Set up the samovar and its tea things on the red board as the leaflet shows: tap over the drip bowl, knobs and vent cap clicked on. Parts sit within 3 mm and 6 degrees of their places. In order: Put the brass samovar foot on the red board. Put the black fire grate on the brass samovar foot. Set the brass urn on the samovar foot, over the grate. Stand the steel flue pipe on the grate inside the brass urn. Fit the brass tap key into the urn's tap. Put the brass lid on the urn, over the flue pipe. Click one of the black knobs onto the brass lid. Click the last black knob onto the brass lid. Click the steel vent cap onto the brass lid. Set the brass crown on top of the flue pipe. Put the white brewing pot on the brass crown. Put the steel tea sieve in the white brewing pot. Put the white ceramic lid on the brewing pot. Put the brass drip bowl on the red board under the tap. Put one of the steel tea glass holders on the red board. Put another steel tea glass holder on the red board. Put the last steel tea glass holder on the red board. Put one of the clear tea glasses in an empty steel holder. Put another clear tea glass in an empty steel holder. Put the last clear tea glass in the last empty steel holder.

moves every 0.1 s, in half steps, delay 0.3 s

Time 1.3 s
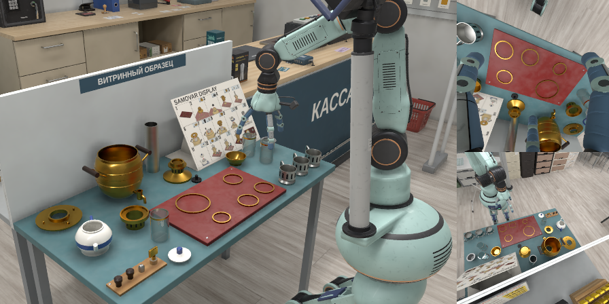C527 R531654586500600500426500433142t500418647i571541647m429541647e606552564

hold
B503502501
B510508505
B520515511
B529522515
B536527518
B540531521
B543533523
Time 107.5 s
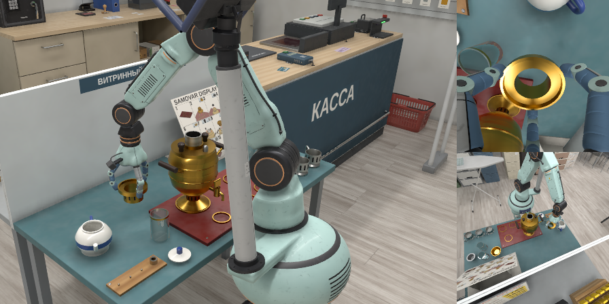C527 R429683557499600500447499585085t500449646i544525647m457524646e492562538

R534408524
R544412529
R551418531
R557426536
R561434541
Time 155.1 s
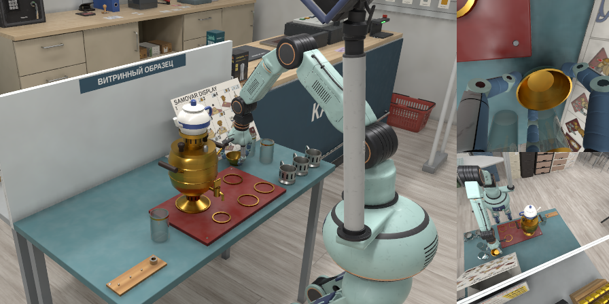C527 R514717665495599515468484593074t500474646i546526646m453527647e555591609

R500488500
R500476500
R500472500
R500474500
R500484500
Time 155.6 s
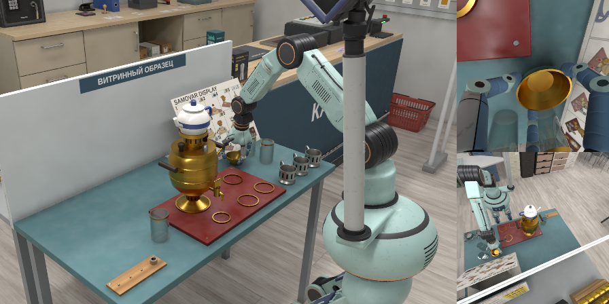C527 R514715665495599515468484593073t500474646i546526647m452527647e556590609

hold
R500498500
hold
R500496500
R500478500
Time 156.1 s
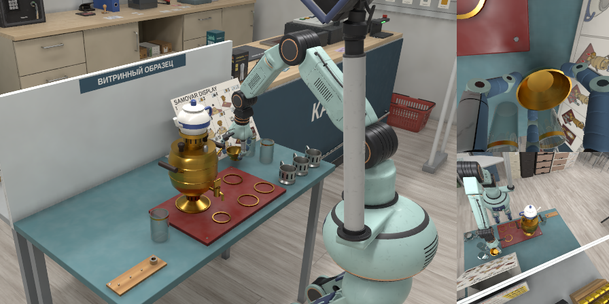C527 R514711665495599515468484593073t500474646i546526647m452527647e557588607

R500452500
R500426500
R500406500
R503396500
R501392502t500504499m510496500
R500400500
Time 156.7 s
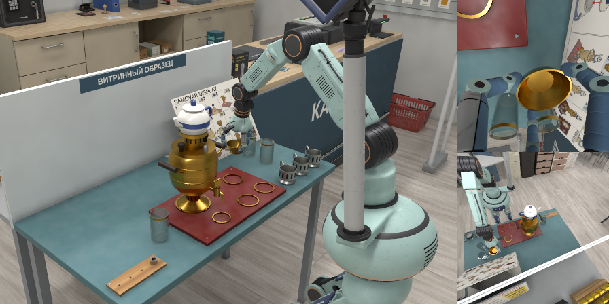C527 R514698665495599515468484593073t500474646i546526647m452527647e561580602

R500410500
R502432493
R503456485
R507486467500498500500i490497499
R511508450500494500500
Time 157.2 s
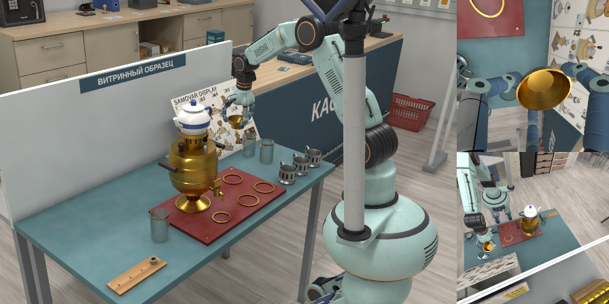C527 R514671665494599515468484593074t500473646i546526647m453527647e568570594

R515522429500492500500
R520530413500490500500
R524534402498490501500
R524534402498490501500
R522536400500490500500
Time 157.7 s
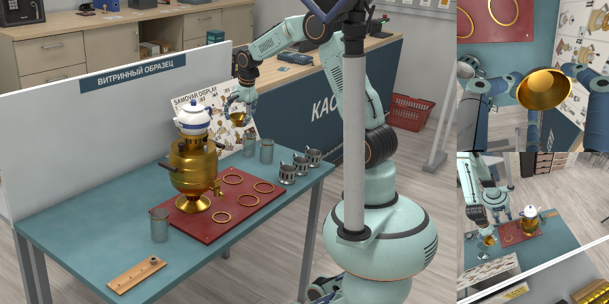C527 R517671651494599515464484592073t500473646i546526646m452527647e573564585

R521534401499490498500
R521534401497490500500
R522534403498490501500
R524536399500490500500
R521534398500490500500
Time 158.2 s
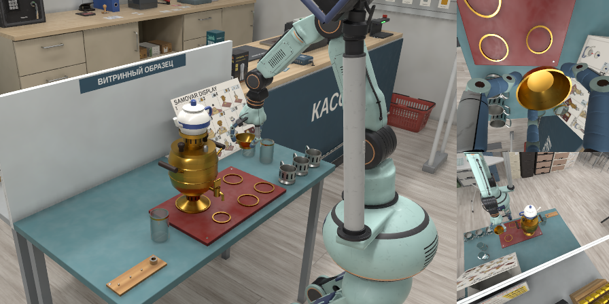C527 R523681624492599514455484588073t500473646i546526646m452527647e578558575

R517536399497490500500
R511536402497490500500
R501536399500490500500
R490536398500490500500
R480536398498490501500
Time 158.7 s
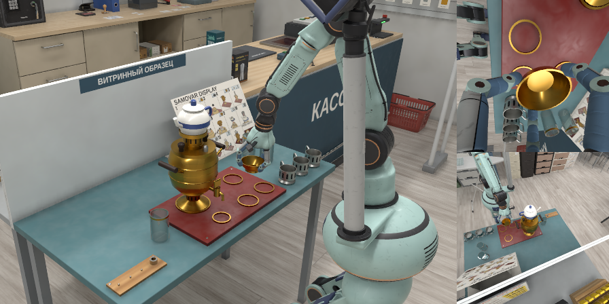C527 R528691596491599514447483583073t500473646i546526646m452527647e578557569

R469534404498490501500
R462536405497490500500
R457534409497490500500
R460528424498492501500
R465522441500494503500
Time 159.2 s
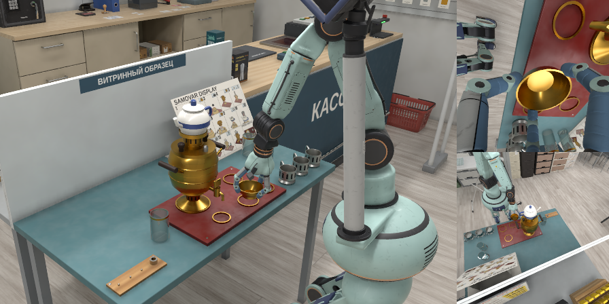C527 R523701569489598514439482577073t500473646i546526646m452527647e565561562

R465516469498496501500
R461512496
R457510519500498500500
R457508532
R459506533
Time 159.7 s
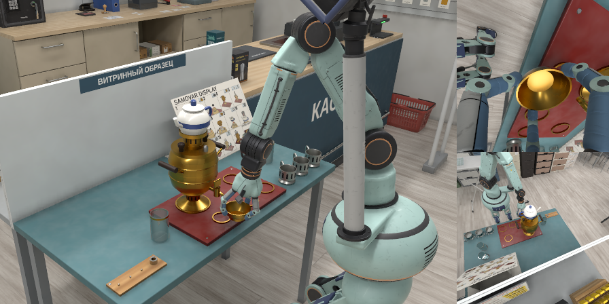C527 R512708553488598513435483574073t500473646i546526646m452527647e554567557

R469504525
R483500514
hold
hold
R500500500
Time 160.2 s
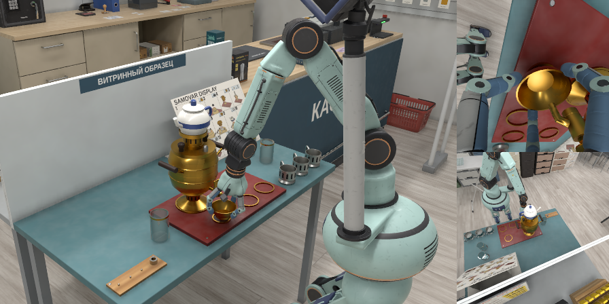C527 R503710560489599513434483573073t500473646i546526646m452527647e550571560

R500502500
R500508500
R500514500
R500512500
R500508500
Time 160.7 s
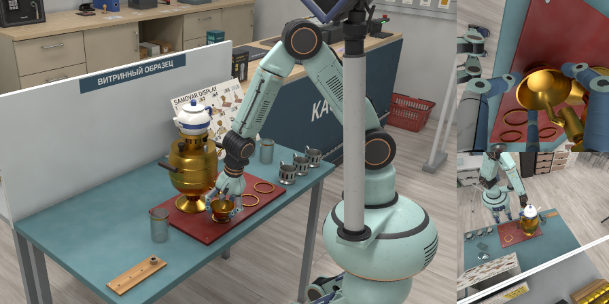C527 R502710560488598513434483573073t500473646i546526646m452527647e549571560

R500508500
R500510500
hold
hold
hold
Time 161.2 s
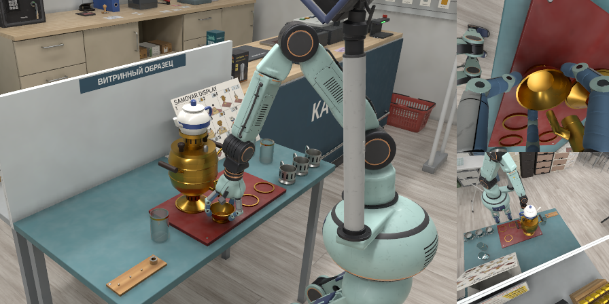C527 R502713560488598513434483573073t500473646i546526646m452527647e547573560

Rt500503500i493498500m508498500
Rt500501500i498499500m503499500
Rt500499500i501501500m499500500
Rt500497500i503502500m497501500
Rt500495500i504502500m496502500
Rt500471500i513508500m486509500
Rt500468500i514508500m485509500
Ri507505500m492505499
Ri499500500m501499499
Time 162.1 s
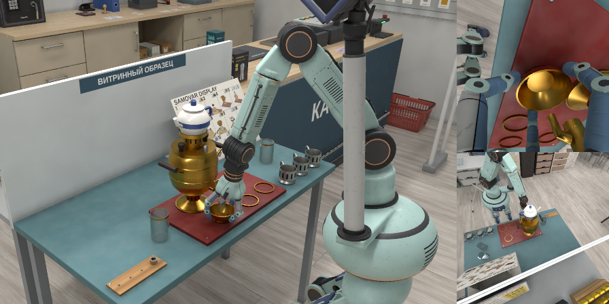C527 R502714560488598513434483573083t500468647i550528647m449529647e547573560

Ri494497500m506497500
Rt500499500i494497500m507496500
Rm506497500
hold
hold
